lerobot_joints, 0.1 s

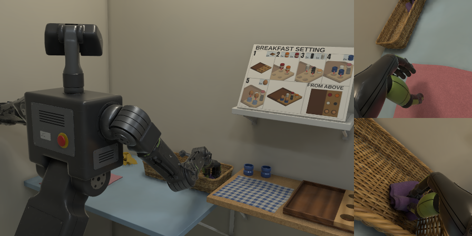R joints 41 9 -29 56 9 -43 21, 688 -151 47, 22 2 -97, 97 6 22, 4, tips 11 35 124, 22 53 126, 5 56 126, -12 48 122, -27 49 109. L joints 26 75 -47 105 89 -39 -28, 422 333 92, 0 -1 -100, -72 69 -1, 50, tips 15 -14 124, 21 -79 125, 4 -79 125, -13 -80 122, -27 -82 109. Torso joints 473. Base. Camera -708 -872 707, 81 53 -23, 55 -83 2
{"right_j1.pos": 41.1, "right_j2.pos": 9.1, "right_j3.pos": -28.6, "right_j4.pos": 56.5, "right_j5.pos": 9.2, "right_j6.pos": -43.2, "right_j7.pos": 20.9, "right_grip.pos": 4, "right_thumb_x.pos": 11.4, "right_thumb_y.pos": 35.1, "right_thumb_z.pos": 124.4, "right_index_x.pos": 22.4, "right_index_y.pos": 52.7, "right_index_z.pos": 126.3, "right_middle_x.pos": 4.8, "right_middle_y.pos": 56.0, "right_middle_z.pos": 126.5, "right_ring_x.pos": -12.1, "right_ring_y.pos": 48.3, "right_ring_z.pos": 121.5, "right_little_x.pos": -27.4, "right_little_y.pos": 49.2, "right_little_z.pos": 109.3, "left_j1.pos": 26.2, "left_j2.pos": 75.5, "left_j3.pos": -47.4, "left_j4.pos": 104.6, "left_j5.pos": 88.8, "left_j6.pos": -39.3, "left_j7.pos": -27.8, "left_grip.pos": 52, "left_thumb_x.pos": 15.1, "left_thumb_y.pos": -14.2, "left_thumb_z.pos": 124.4, "left_index_x.pos": 21.1, "left_index_y.pos": -79.3, "left_index_z.pos": 125.2, "left_middle_x.pos": 4.1, "left_middle_y.pos": -79.5, "left_middle_z.pos": 125.0, "left_ring_x.pos": -12.7, "left_ring_y.pos": -80.3, "left_ring_z.pos": 121.9, "left_little_x.pos": -27.2, "left_little_y.pos": -81.9, "left_little_z.pos": 108.8, "t1.pos": 473.2, "forward.pos": 0.0, "left.pos": 0.0, "turn_left.pos": 0.0}

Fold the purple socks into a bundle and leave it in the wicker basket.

{"right_j1.pos": 41.6, "right_j2.pos": 9.6, "right_j3.pos": -30.1, "right_j4.pos": 56.1, "right_j5.pos": 9.8, "right_j6.pos": -42.9, "right_j7.pos": 22.0, "right_grip.pos": 0, "right_thumb_x.pos": 19.5, "right_thumb_y.pos": 72.3, "right_thumb_z.pos": 106.4, "right_index_x.pos": 18.7, "right_index_y.pos": 30.9, "right_index_z.pos": 116.0, "right_middle_x.pos": 4.5, "right_middle_y.pos": 43.4, "right_middle_z.pos": 119.9, "right_ring_x.pos": -11.4, "right_ring_y.pos": 44.4, "right_ring_z.pos": 119.6, "right_little_x.pos": -27.2, "right_little_y.pos": 50.1, "right_little_z.pos": 109.3, "left_j1.pos": 26.2, "left_j2.pos": 75.4, "left_j3.pos": -47.4, "left_j4.pos": 104.5, "left_j5.pos": 88.8, "left_j6.pos": -39.3, "left_j7.pos": -27.8, "left_grip.pos": 52, "left_thumb_x.pos": 15.1, "left_thumb_y.pos": -13.8, "left_thumb_z.pos": 124.4, "left_index_x.pos": 20.9, "left_index_y.pos": -79.3, "left_index_z.pos": 125.0, "left_middle_x.pos": 4.3, "left_middle_y.pos": -79.5, "left_middle_z.pos": 125.2, "left_ring_x.pos": -12.6, "left_ring_y.pos": -80.3, "left_ring_z.pos": 121.9, "left_little_x.pos": -27.1, "left_little_y.pos": -81.9, "left_little_z.pos": 108.8, "t1.pos": 473.8, "forward.pos": 0.0, "left.pos": 0.0, "turn_left.pos": 0.0}
